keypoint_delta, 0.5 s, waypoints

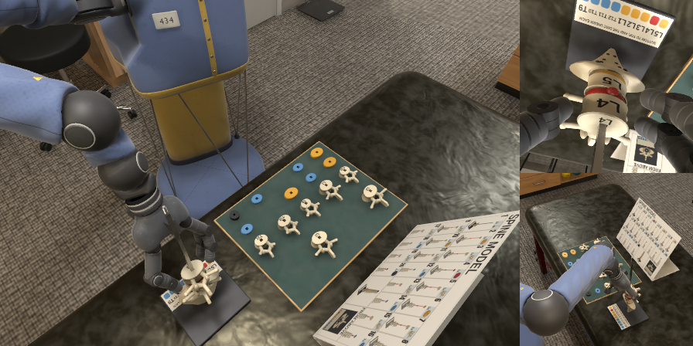R -161 696 292, 28 92 -27, 56 7 82, 63, tips 0 -45 177, 15 42 178, -15 40 178. Base. Camera 1551, -2 79 61, 100 3 0

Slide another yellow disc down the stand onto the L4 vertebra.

R478492534506503513490501489t500508484i500492482m500494482 B500500500
